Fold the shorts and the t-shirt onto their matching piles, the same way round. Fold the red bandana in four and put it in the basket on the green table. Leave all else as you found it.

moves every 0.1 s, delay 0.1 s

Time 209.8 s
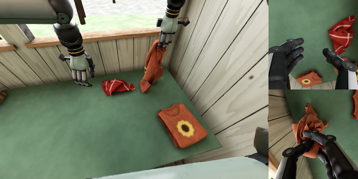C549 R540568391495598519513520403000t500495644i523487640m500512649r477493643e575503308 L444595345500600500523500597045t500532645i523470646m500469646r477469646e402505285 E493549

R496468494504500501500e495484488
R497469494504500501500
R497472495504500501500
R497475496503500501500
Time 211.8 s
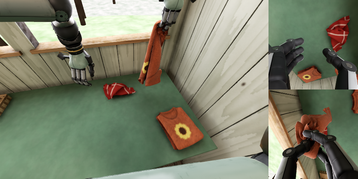C549 R537545388492596528513529405000t500495643i523487640m500512649r477493643e572493299 L444593345500600500523500597045t500532645i523470646m500469646r477469646e402506284 E493549

R501481499e498482503 L501480499e502482503
R500480498e498482503 L501480498e502481503
R500478498e497481503 L500479498e502480502
R500478498e496481502 L500478498e502480502
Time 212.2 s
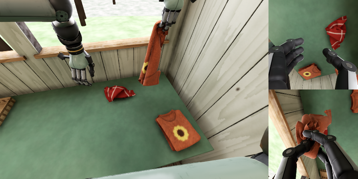C549 R537545388492596528513529405000t500495643i523487640m500512649r477493643e572492299 L444593345500600500523501597045t500532645i523470646m500469646r477469646e402505284 E493549

R500479498e497481502 L500479499e502481502
R500480498e497482503 L500480499e502482503
R501479499e497481503 L500479499e502480502
R501479499e497481503 L500479498e502480502
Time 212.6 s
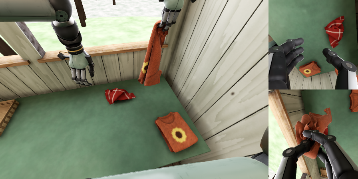C549 R537545388492596528513529405000t500495643i523487640m500512649r477493643e572492299 L444593345500600500523500597045t500532645i523470646m500469646r477469646e402505284 E493549

R500479498e497481503 L500479498e502481502
R500479497e497482503 L501479498e502481503
R500478498e496481502 L501478499e502480502
R500479498e496481502 L500479499e502480502
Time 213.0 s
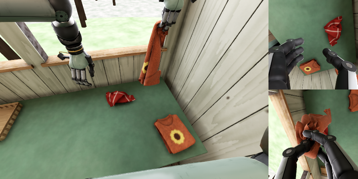C549 R537545388492596528513529405000t500495643i523487640m500512649r477493643e573493299 L444593345500600500523500597045t500532645i523470646m500469646r477469646e402506284 E493549

R500479498e497482503 L500480499e502481502
R501481498e499482503 L500481498e502482503
R501486498e501484504 L500486498e501484504
R500491498e500491504 L500492498e501491504
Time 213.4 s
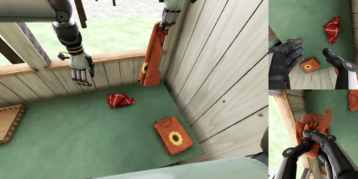C549 R537546388492596528513529405000t500495643i523487640m500512649r477493643e573493299 L444594345500600500523500597045t500532645i523470646m500469646r477469646e402506284 E493549

hold
L500499499
hold
hold
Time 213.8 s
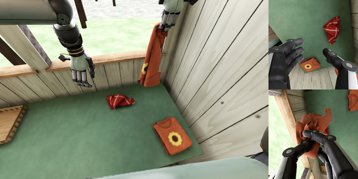C549 R537547388492596528513529405000t500495643i523487640m500512649r477493643e574493299 L444595345500600500523500597045t500532645i523470646m500469646r477469646e402506285 E493549

hold
hold
R501499498 B499504501
B497513502
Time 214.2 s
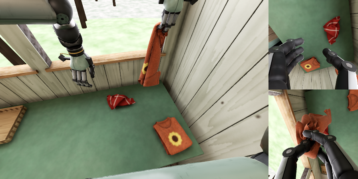C549 R537547388492596528513529405000t500495643i523487640m500512649r477493643e574493299 L444595345500600500523500597045t500532645i523470646m500469646r477469646e402506285 E493549

B495524504
B492535507
B490545509
B488553510
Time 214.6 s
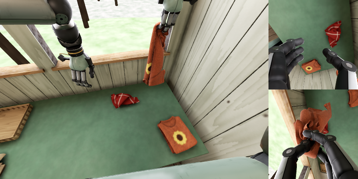C549 R536548388492596528513529405000t500495643i523487640m500512649r477493643e574493299 L442595345499600499523501597045t500532645i523470646m500469646r477469646e401506285 E493549

B487558511
B486561512
B486561512
B486560512
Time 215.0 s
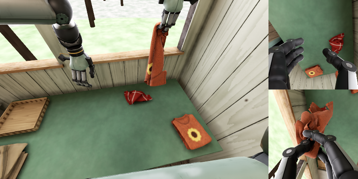C549 R537547388492596528513529405000t500495643i523487640m500512649r477493643e578493300 L444595345500600500523500597045t500532645i523470646m500469646r477469646e406506286 E493549

B487558511
B489552510
B491543509
B492534507
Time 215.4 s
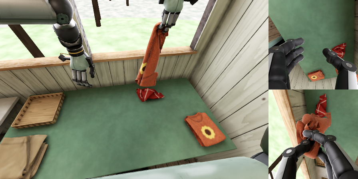C549 R538547388493596529513529405000t500495643i523487640m500513649r477493643e578493300 L444595345500600500523500597045t500532645i523470646m500469646r477469646e406506286 E493549

B495523504
B498511502
L507498500
hold
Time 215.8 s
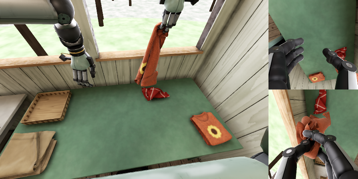C549 R538547389493596529513529405000t500495643i523487640m500513649r477493643e576493300 L445595346500600500523500597045t500532645i523470646m500469646r477469646e404506286 E493549

hold
hold
hold
hold
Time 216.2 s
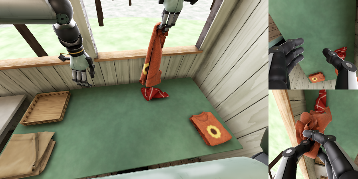C549 R537547388492596528513529405000t500495643i523487640m500513649r477493643e573493299 L444595345499600500523501597045t500532645i523470646m500469646r477469646e401506284 E493549

hold
hold
hold
hold
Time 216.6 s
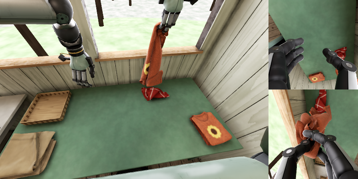C549 R537547388492596528513529405000t500495643i523487640m500513649r477493643e574493300 L444595345500600500523500597045t500532645i523470646m500469646r477469646e402506285 E493549

R498499494 L498500496
R493499489501500500500 L495501492500499500500
R490500484502500500500e507496494 L492502488500498500500
R488501480502500500500e508493490 L490502486500497500500
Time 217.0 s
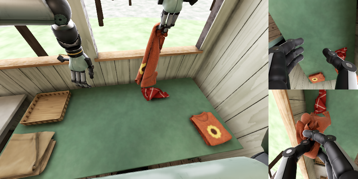C549 R535547386492595529513530405000t500495643i523487640m500513649r477493643e575492298 L442595343500600499522501597045t500532645i523470646m500469646r477469646e400506284 E493549

R487501477502500500500 L489503484500497500500
R485501475502500500500 L489504483501497500500
R485502476502500500500 L489505483500497500500
R484503476502500500500 L488504483500497500500
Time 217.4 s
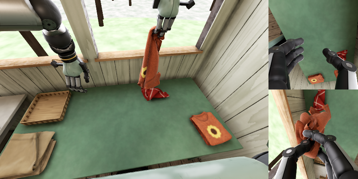C549 R530548377493594532513533406000t500495643i523487640m500513649r477493643e580490294 L438597337500600500518500598045t500532645i523470646m500469646r477469646e394507280 E493549

R485502476502500501500 L488504484500497500500
R485501475502500501500 L488505483500497500500
R485501475502500500500 L488505483500496500500
R485502475502500500500 L488504483500496500500
